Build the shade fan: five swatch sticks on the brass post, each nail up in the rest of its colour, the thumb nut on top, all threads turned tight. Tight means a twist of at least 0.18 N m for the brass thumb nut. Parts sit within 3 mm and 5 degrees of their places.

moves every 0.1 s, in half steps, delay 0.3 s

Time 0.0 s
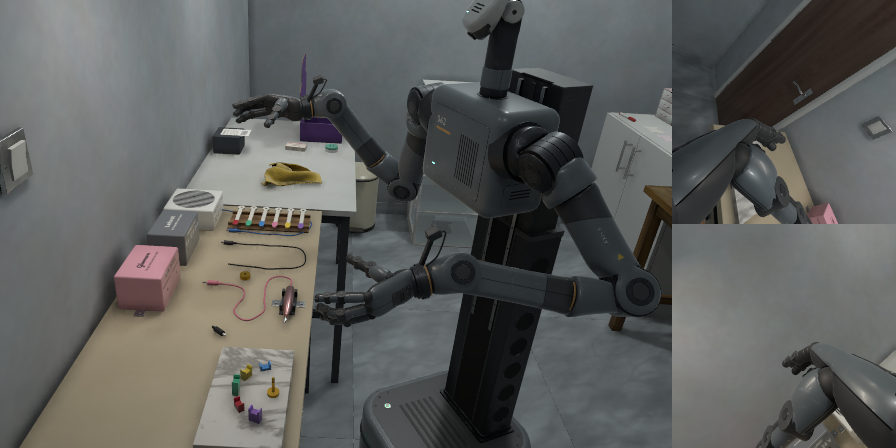C528 R456604604435525429425490565096t517487622i529606624m506607625r482607621e565661637 L512638465413509549545472585096t517513622i529394624m506393625r482393621e652643472

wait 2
Lr501511502
Lr504542495
Lr505563468
Lr504553450
Lr501526455
hold
Lr500501493
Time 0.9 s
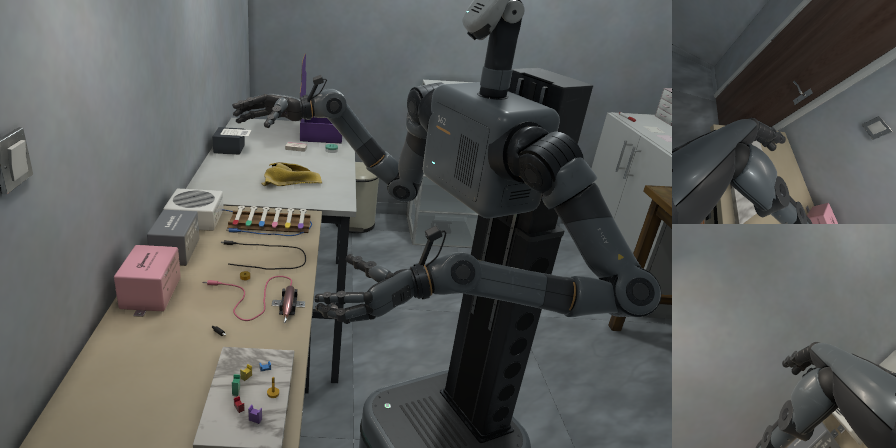C528 R456604604435525429425490565096t517487622i529606624m506607625r482607621e565661637 L512639465413509549545472585096t517513622i529394624m506393625r486435615e652643472

Lt504500500i500501500m500501500r500502496
Lt509490502i500501500m500514501r500506498
Lt507483503i499513503
Lt503476504i499514503m500513501r500504499
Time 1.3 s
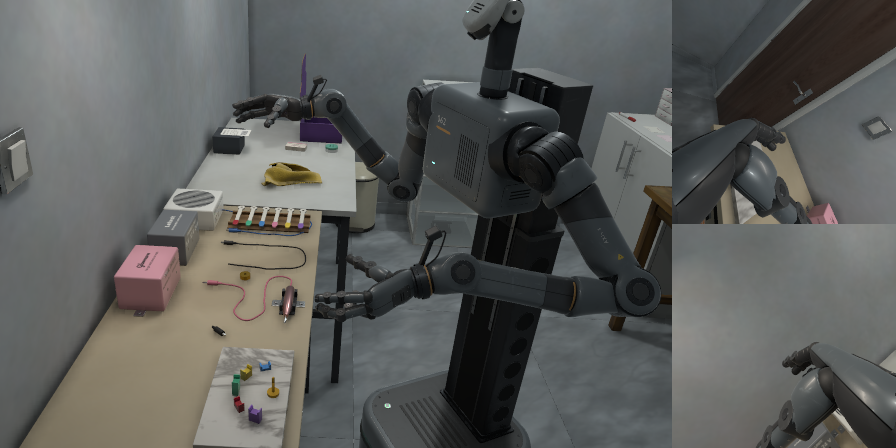C528 R456604604435525429425490565096t517487622i529606624m506607625r482607621e565661637 L512639465413509549545472585096t517513622i529394624m506393625r487460571e652643472

Lt499488503i499514503m500514499
Lt499493502i499514502m500514499
Lt501487499i499514501m500514498
Li499515500m500514497
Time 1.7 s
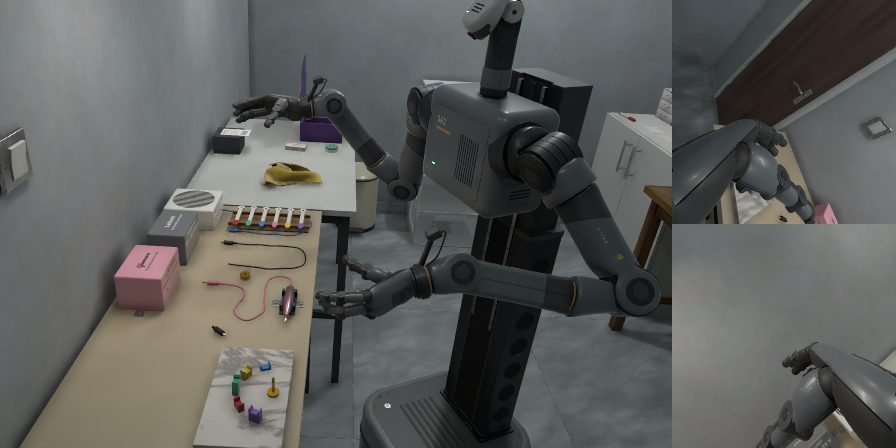C528 R456604604435525429425490565096t517487622i529606624m506607625r482607621e565661637 L512639465413510549545472585077t524498625i528404626m506407626r488466569e652643472

Lt501490499i499514499m500513496
Lt501491498i499512499m500513496
Lt501491498i499510498m500512495
Lm500512494
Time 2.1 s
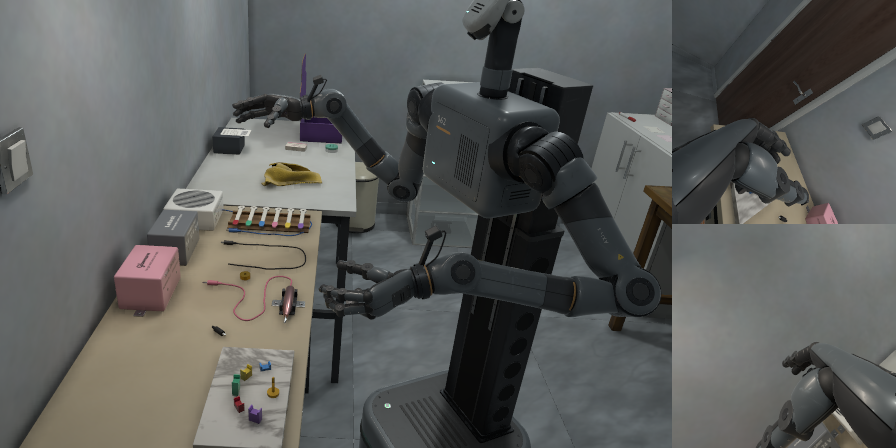C528 R456604604435525429425490565096t517487622i529606624m506607625r482607621e565661637 L512639465413510549545472585043t524482627i526421628m506424624r488467568e652643472

Li500504499m500512494
Li500502499m500511493
Lm500510493 B500500497
Lm500510492 B500500490
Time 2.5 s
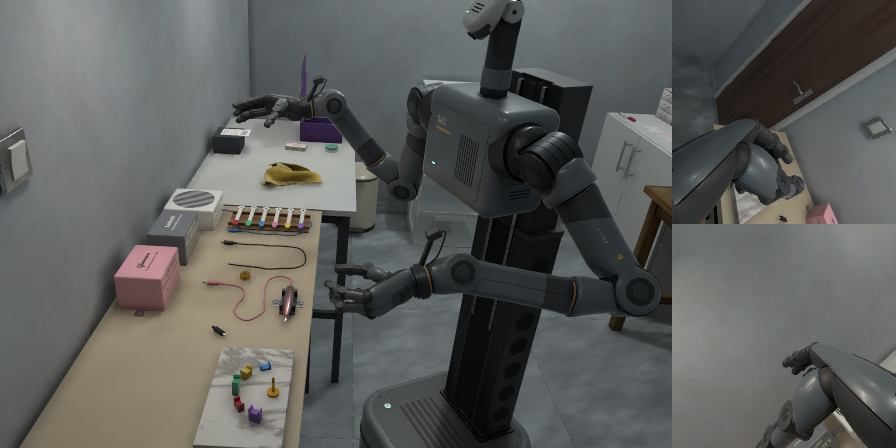C528 R456604604435525429425490565096t517487622i529606624m506607625r482607621e565661637 L512639465413510549545472585019t525472625i525435626m506440617r488467568e652643472

Lm500509492 B500500479
R500500502 Lm500509491 B500500468
R500500504 L498500502m500508491 B500500459
Lm500507491 B500500451
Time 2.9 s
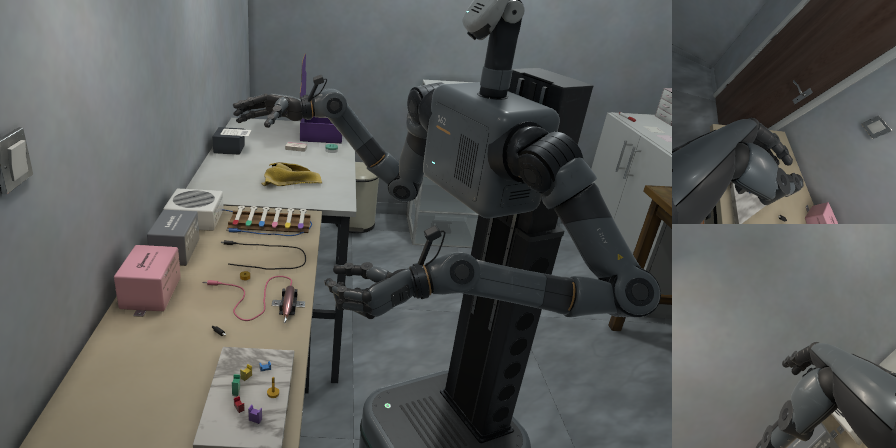C528 R456604606434525429426490566096t517487622i529606624m506607625r482607621e566661637 L511639465414509549545472585009t526470624i525437625m506453609r488467568e651643472

L498500502m500507490 B500500443
R500500502 Lm500506490 B500500436
Lm500504491 B500500430
Lm500502493 B500500425
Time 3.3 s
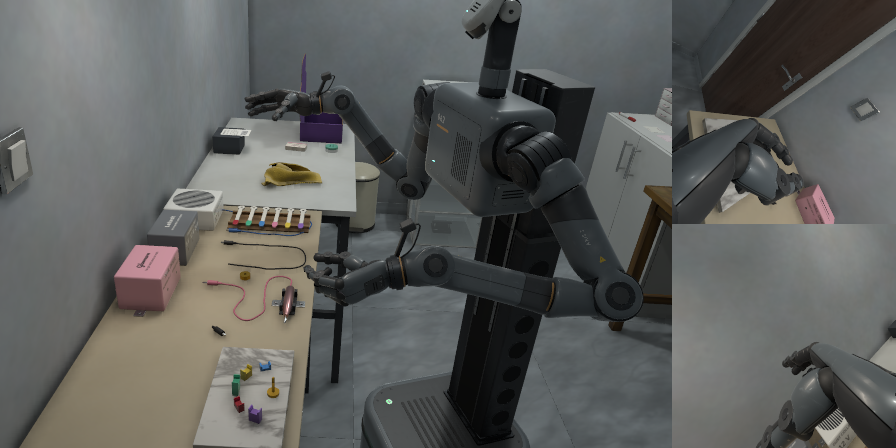C528 R462604623426525437434490574096t517487622i529606624m506607625r482607621e574661642 L500639477420509559555472579004t526470624i525437625m506463598r488467568e640643468

L500498502m500500495 B500500422
Lm500499496 B500500419
R502500500 Lm500499496 B500500418
Lm500499496 B500500418
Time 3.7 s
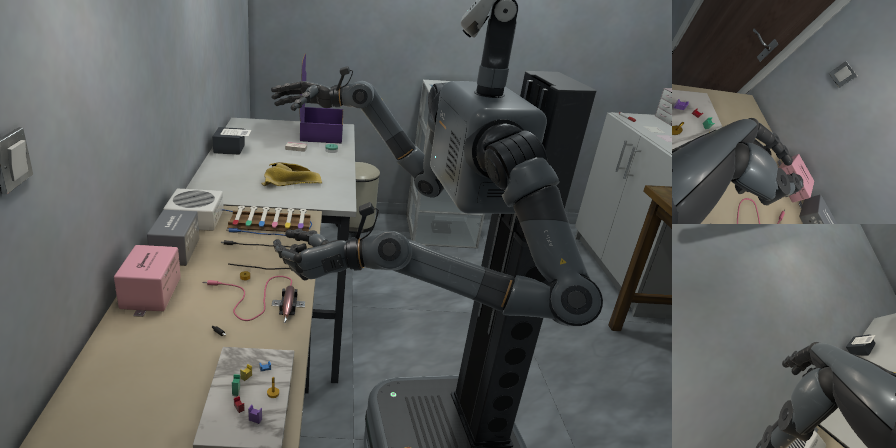C528 R476604652415525454450490586096t517487622i529606624m506607625r482607621e590661647 L483639501433510574570472566001t526471624i525437625m506469586r488467568e619643463

Lm500499496 B500500420
Lm500498496 B500500422
Lm500498497 B500500426
Lm500498497 B500500433
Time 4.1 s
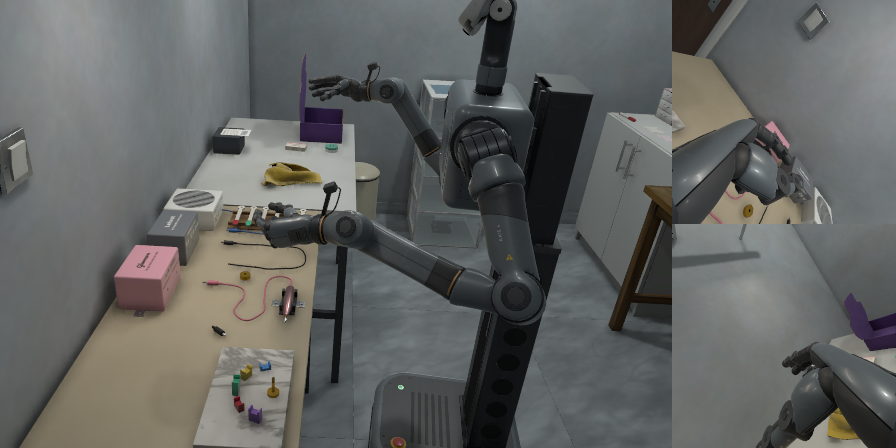C528 R497604678407525472469490595096t517487622i529606624m506607625r482607621e610661649 L472639530450510586582472550002t526471624i525437625m506468581r488467568e593643464

Lm500498497 B500500440
L500500498m500498497 B500500447
B500500455
R498500498 Lm500499499 B500500464
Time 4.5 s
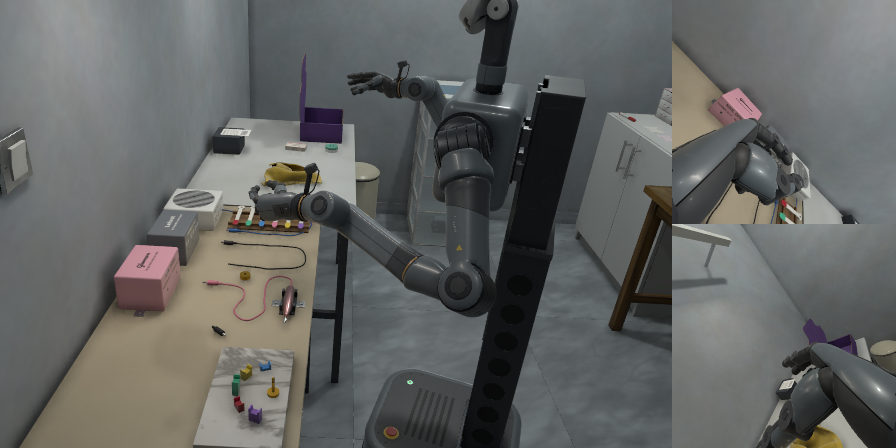C528 R528604702403525496494490599096t517487622i529606623m506607625r482607621e628661647 L467638565473510596592472528003t526471624i525437625m506466576r488467568e571643470

L500500498 B500500474
R498498498 B500500484
R498498498 L500500496 B500500493
hold
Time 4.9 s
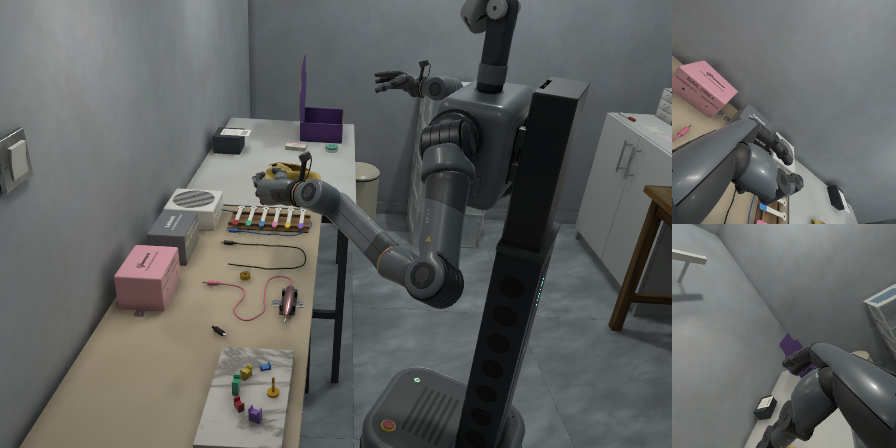C528 R548604712404525510508490599096t517487622i529606623m506607625r482607621e639661643 L468638584487510599595472515004t526471624i525437625m506464573r488467568e558643476

hold
hold
hold
L498502502498500500500
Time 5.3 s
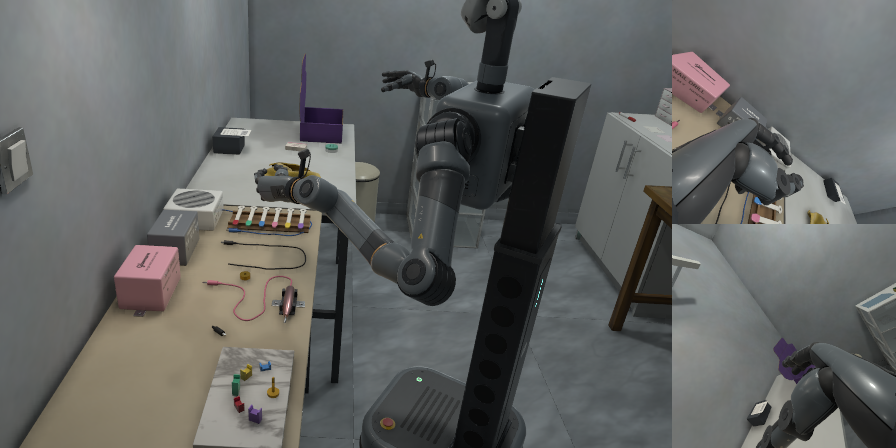C528 R552604714404525513511490599096t517487622i529606623m506607625r482607621e641661643 L469638588490510599595472512004t526471624i525437625m506464573r488467568e555643477

L490516505490498505500
L480540516475494511500e487526530
L469564529459492514500e478542553
L465582546444492520500e466550572
L468588562428496524500e457550589
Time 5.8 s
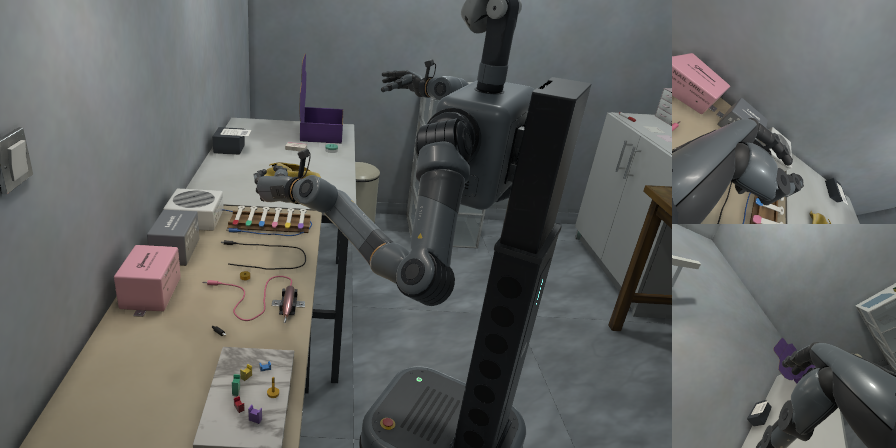C528 R552604714404525513511490599096t517487622i529606623m506607625r482607621e641661643 L468640589489512599596474513004t526471624i525437625m506464573r488467568e554644478

L480582577420500525500e451546604
L493568585418504525500e448538612
L505546584420508525500e451526610
L512524575426508524500e459514601
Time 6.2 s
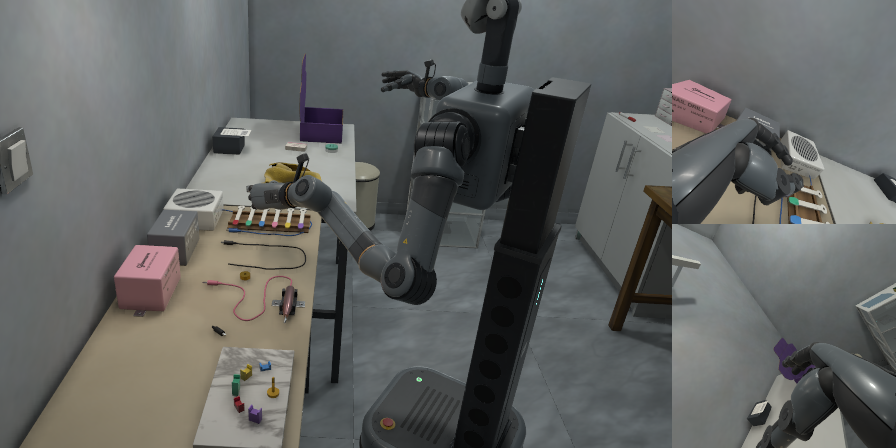C528 R552604713404525513511490599096t517487622i529606623m506607625r482607621e641661643 L461658597481548586597496524004t526471624i525437625m506464573r488467568e548653493

L517506561440506521500e467506586
L514498541457504515500e478502561
L508496519477504507500
L503498506492502503500
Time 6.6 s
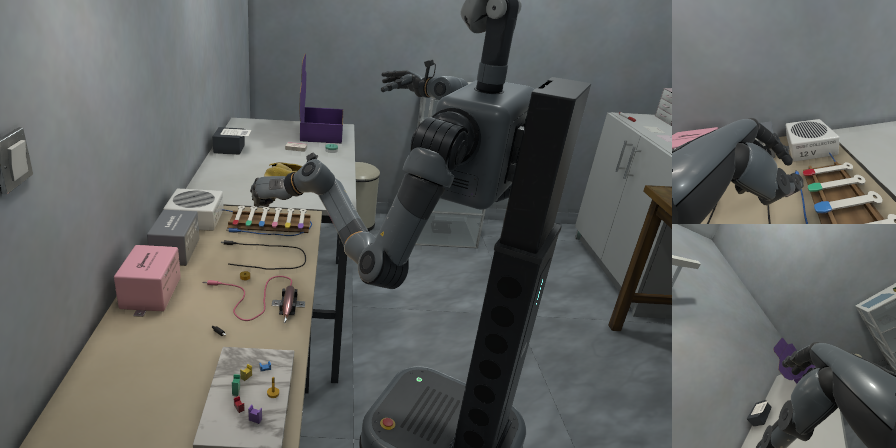C528 R552604714404525513511490599096t517487622i529606623m506607625r482607621e641661643 L460670613471583547596526513004t526471624i525437625m506464573r488467568e537659516

hold
hold
hold
L497500512499500494500
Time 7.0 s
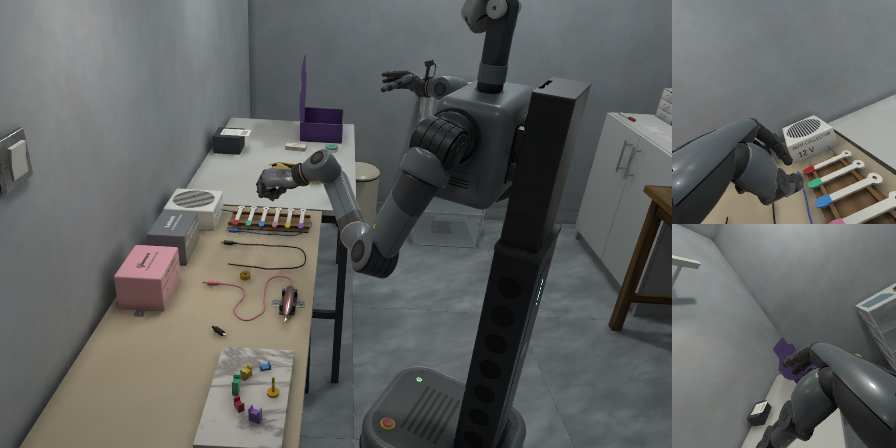C528 R552604714404525513511490599096t517487622i529606623m506607625r482607621e641661643 L462669619466589529594535504004t526471624i525437625m506464573r488467568e534659524

L493502527497502488500
L487510546496502482500
L483522562493504477500
L482542572493504471500
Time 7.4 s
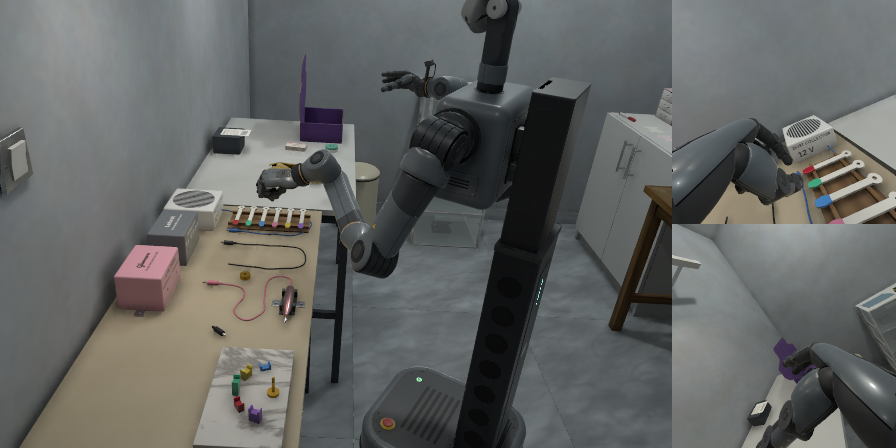C528 R552604713404525513511490599096t517487622i529606623m506607625r482607621e641661643 L462670619467590529594533504004t526471624i525437625m506464573r488467568e534659525

L482560572493504469500e462470573
L485568552493504473500e461468546
L489562529496502480500e477478529
L495548511497500488500e494492515
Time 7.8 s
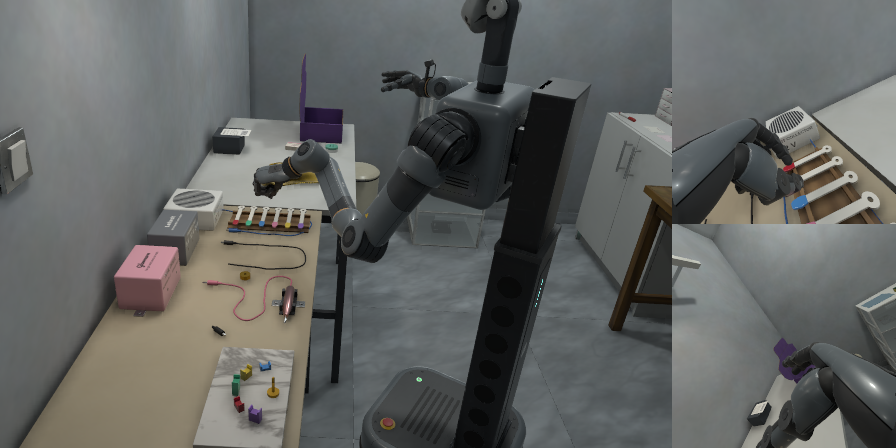C528 R552604714404525513511490599096t517487622i529606623m506607625r482607621e641661643 L459675632484595526599517501004t526471624i525437625m506464573r488467568e528657540

L498532502499500494500
L498516500
L500508500
hold
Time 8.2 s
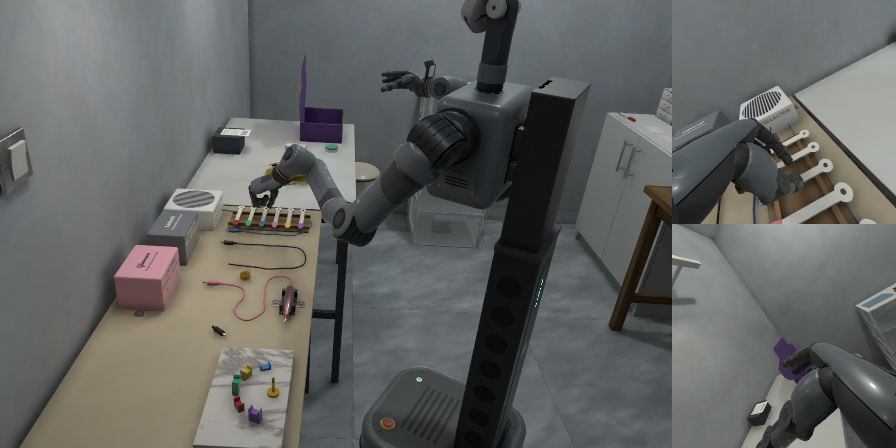C528 R552604714404525513511490599096t517487622i529606623m506607625r482607621e641661642 L457688639499598522600501499004t526471624i525437625m506464573r488467568e523652548

hold
hold
L500510502496500502500
L500520502494502505500
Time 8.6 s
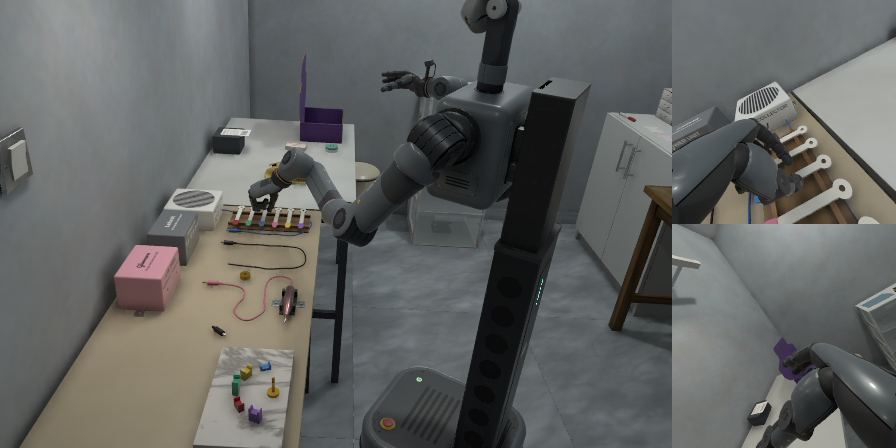C528 R552604714404525513511490599096t517487622i529606623m506607625r482607621e641661643 L457690640500598522600500499004t526471624i525437625m506464573r488467568e523652548

L500522502
L502520502e494496497
L502514500e491496495
L498508498
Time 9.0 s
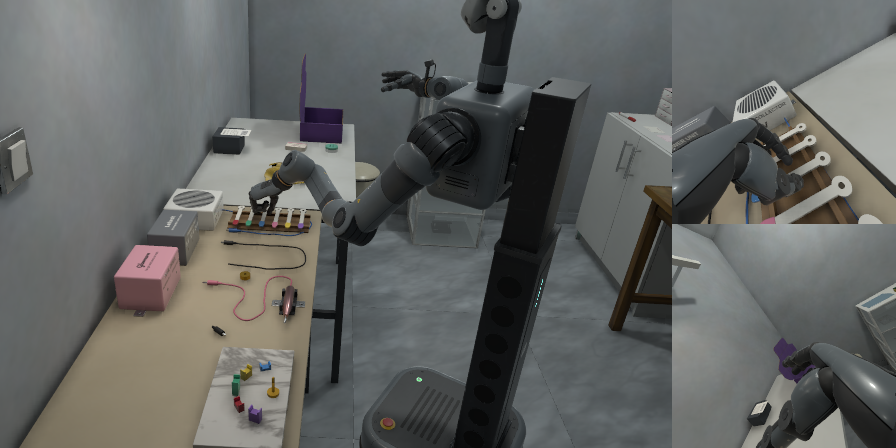C528 R552604714404525513511490599096t517487622i529606623m506607625r482607621e641661643 L457692640499598520600502498004t526471624i525437625m506464573r488467568e523652548

hold
hold
hold
hold
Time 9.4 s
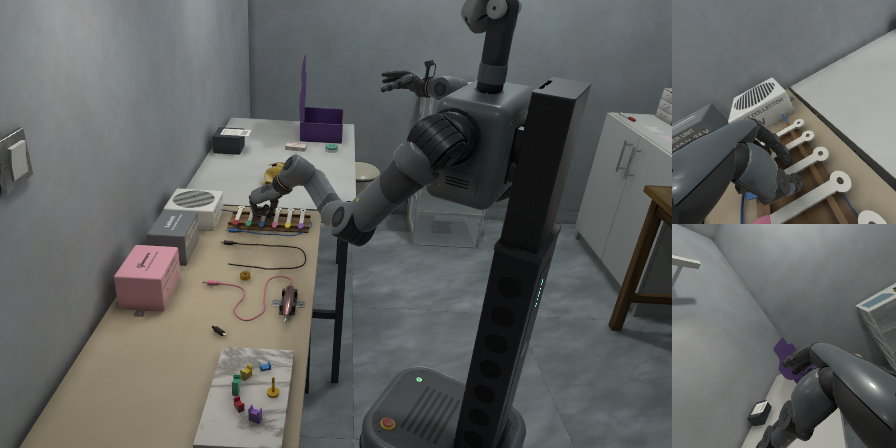C528 R552604714404525513511490599096t517487622i529606623m506607625r482607621e641661643 L457696640498598520600502498004t526471624i525437625m506464573r488467568e522651548

Lt499495500i500503500
Li500505499
Lt499495500i500505499
Lt500495500i500505499
Lt500493499i500505498
Lt500492498
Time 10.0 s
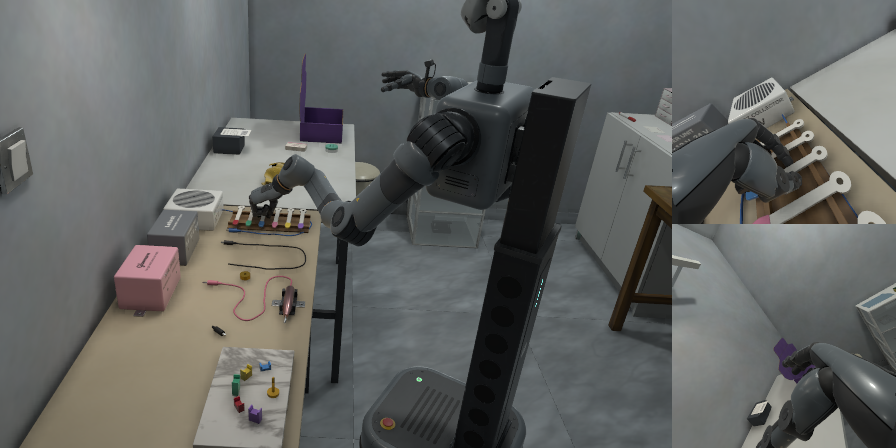C528 R552604714404525513511490599096t517487622i529606623m506607625r482607621e641661643 L457696640498598520600502498000t525467624i525440624m506464573r488467568e522651548

Lt501490497i500505498
hold
Lt501490497
Lt501490497
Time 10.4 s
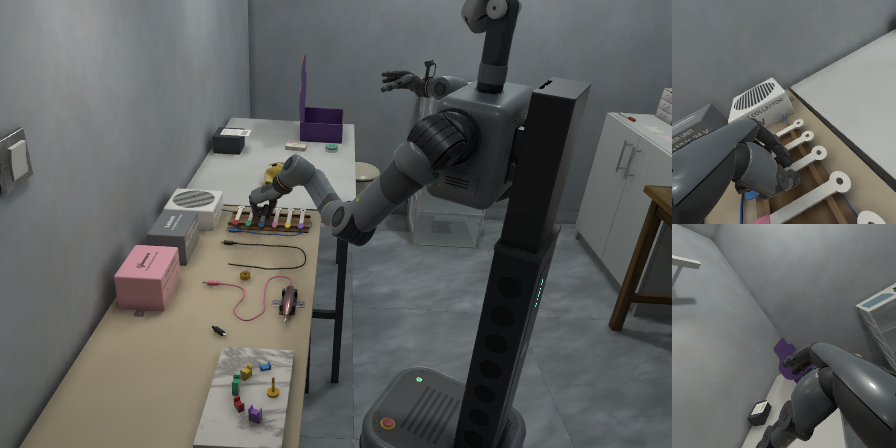C528 R552604714404525513511490599096t517487622i529606623m506607625r482607621e641661643 L457696640498598520600502498000t525465625i525441624m506464573r488467568e522651548

hold
hold
L500494500
L502486500
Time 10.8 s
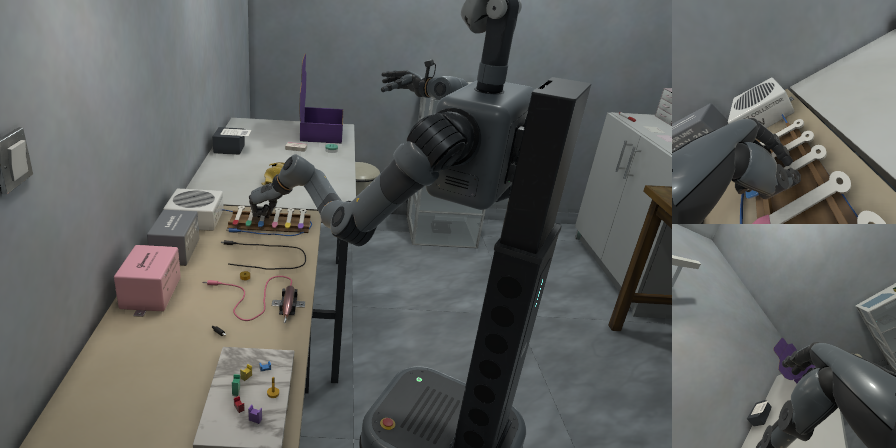C528 R552604714404525513511490599096t517487622i529606623m506607625r482607621e641661643 L457696640498598520600502498000t525463624i525439624m506464573r488467568e522651548

L500476498
L500474498
L500482500
hold
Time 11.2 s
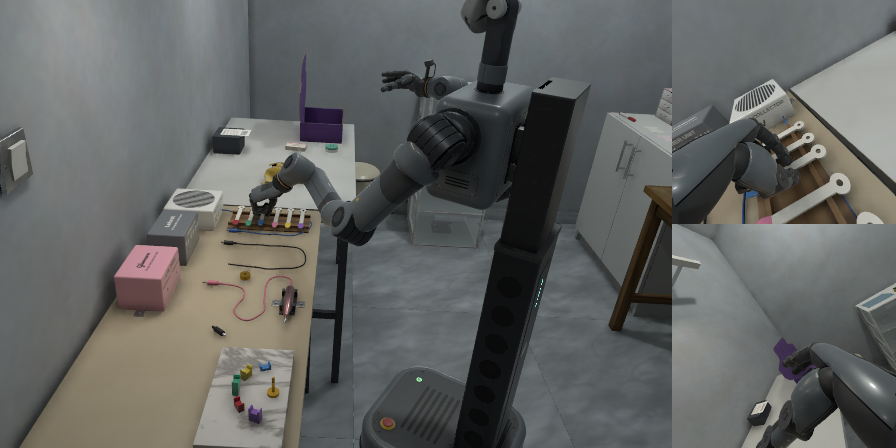C528 R552604714404525513511490599096t517487622i529606623m506607625r482607621e641661643 L457694640498598520600502498000t525463624i525439624m506464573r488467568e522651548

hold
L500484498500502500500
L501466492500508500500
L503450474500518500500
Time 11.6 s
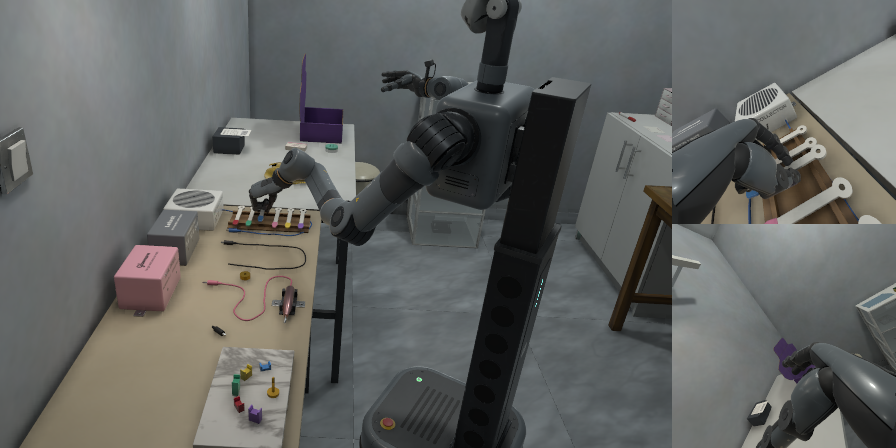C528 R552604714404525513511490599096t517487622i529606623m506607625r482607621e641661643 L457691640498598520600502498000t525463624i525439624m506464573r488467568e522651548

L505444451500528498500
L510454421500538498500e490502405
L511472394500546496500e497500376
L513490380498546496500e506494367
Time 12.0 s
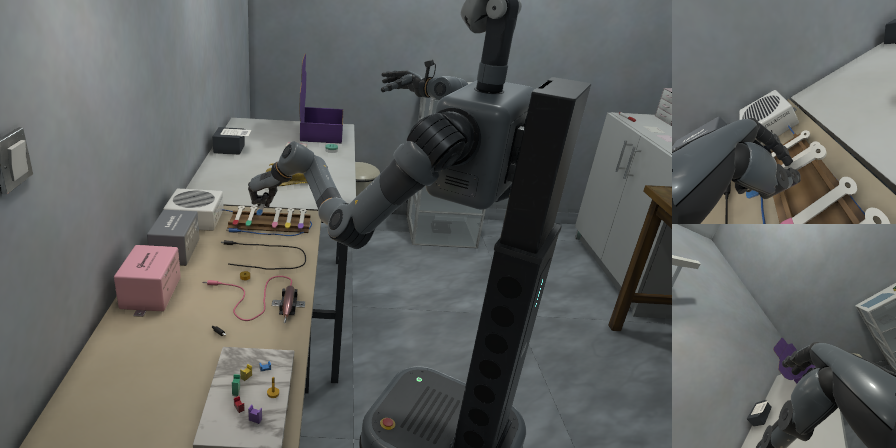C528 R552604714404525513511490599096t517487622i529606623m506607625r482607621e641661643 L458684637500598520600502491000t525463624i525439624m506464573r488467568e521651544

L517498377497546494500
L517500379499544492500
R502500502 L517500379499544492500
L515500380499544492500
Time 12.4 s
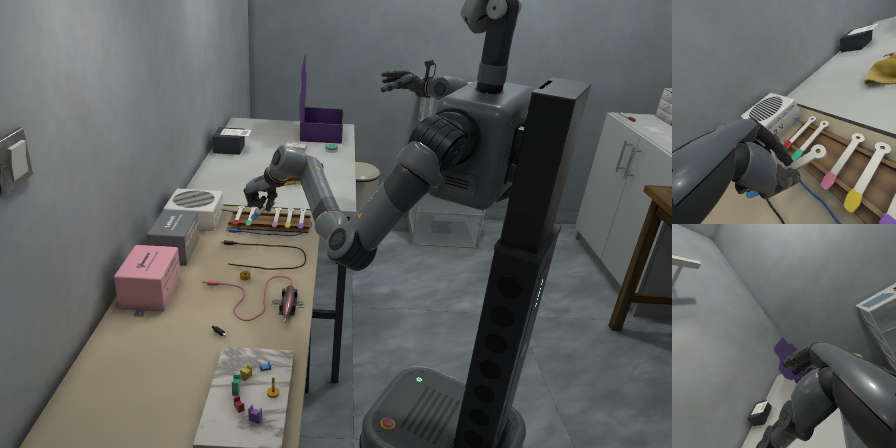C528 R552604713404525513511490599096t517487622i529606623m506607625r482607621e641661643 L461678613508598518591500458000t525463624i525439624m506464573r488467568e520651520

L515500378499544492500
L515502378499546492500
L515502378501546494500
L513500378501548494500e528450441
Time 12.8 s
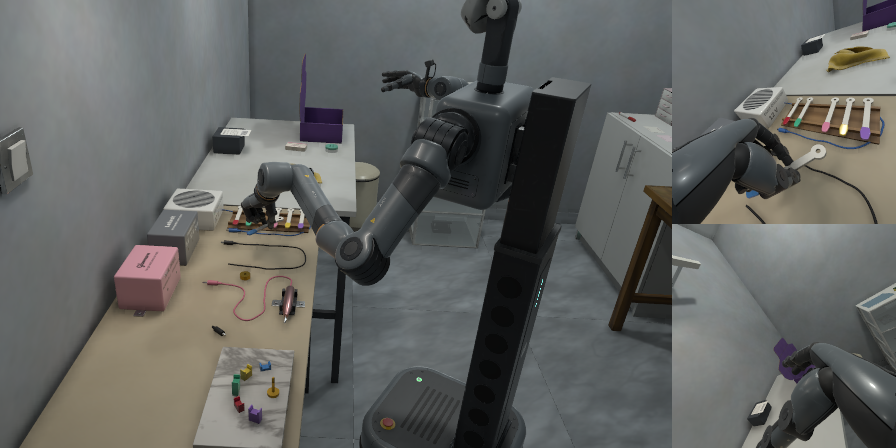C528 R552604714404525513511490599096t517487622i529606623m506607625r482607621e641661643 L465678588518597513572495431000t525463624i525439624m506464573r488467568e525643494

R500500500 L513500378501552494500e526462457
L513502378504554496500
L513502376504556496500
L513500376504558496500
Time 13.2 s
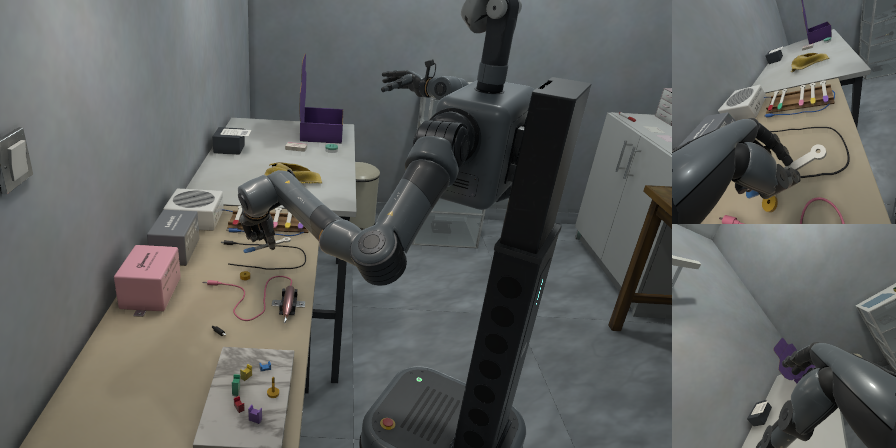C528 R552604714404525513511490599096t517487622i529606623m506607625r482607621e641661643 L469678562525597505543494410000t525463624i525439624m506464573r488467568e531631478

L511500376506560497500
L511502376506564499500
L513502376504566500500
L513500376504566502500
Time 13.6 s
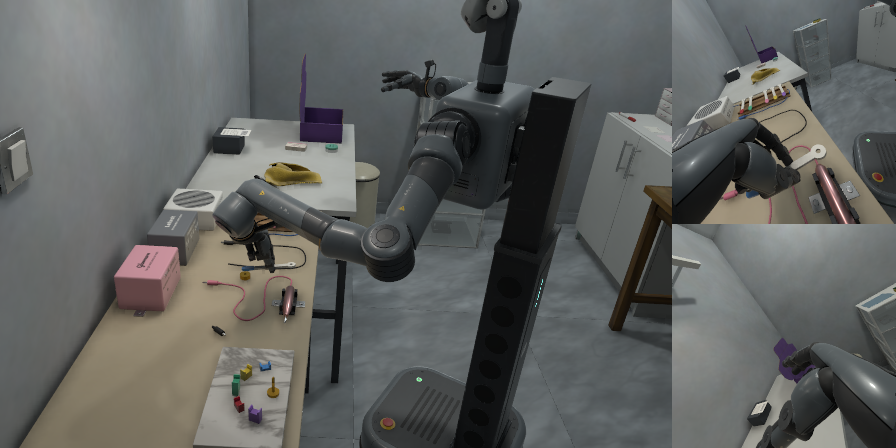C528 R552604714404525513511490599096t517487622i529606623m506607625r482607621e641661642 L472678538527596498508496400000t525463624i525439624m506464573r488467568e534625472

L513500376504566502500e482446486
R500500500 L513502378502566502500e472416483
L513500376500566502500e474410487
L513500376500564502500e485420492
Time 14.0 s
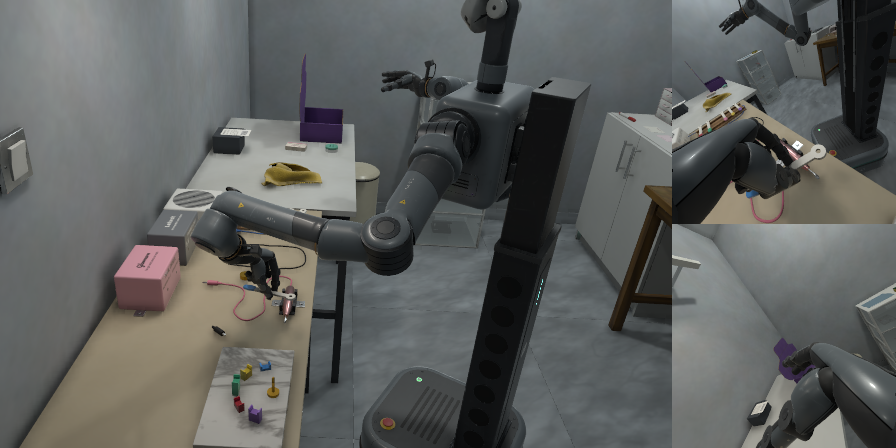C528 R552604714404525513511490599096t517487622i529606623m506607625r482607621e641661642 L474678512523597491461500408000t525463624i525439624m506464573r488467568e533621470

L515500378500560502500e489428495
L514500392500552502500e496442496
L511500412500542500500e500462498
R500500500 L507500439498528500500e502478498
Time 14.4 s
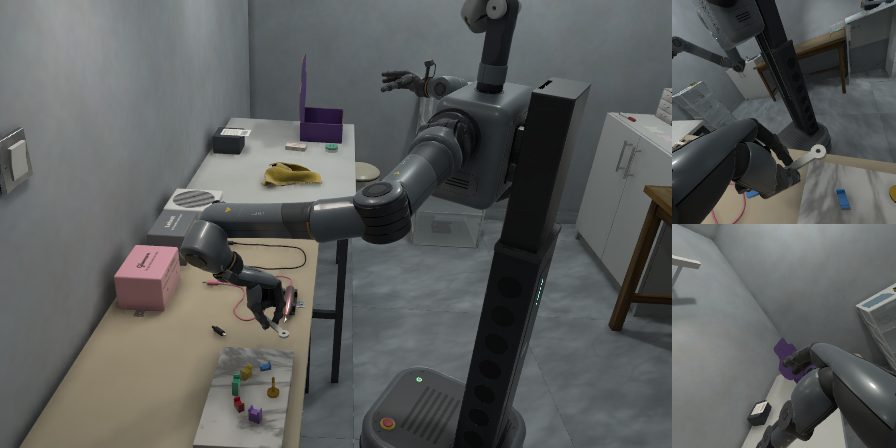C528 R552604714404525513511490599096t517487622i529606623m506607625r482607621e641661643 L477678483513598483419501441000t525463624i525439624m506464573r488467568e529603467

L506500459498518500500e504488498
L502500480498510500500
L501500492
hold
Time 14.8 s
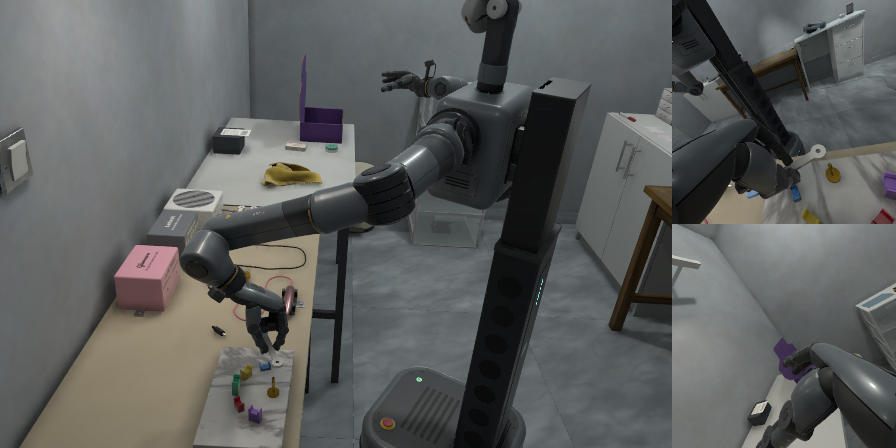C528 R552604714404525513511490599096t517487622i529606623m506607625r482607621e641661643 L479678466508598480406500465000t525463624i525439624m506464573r488467568e529594466

hold
L500500498
hold
L500502500
L494512503506504501500
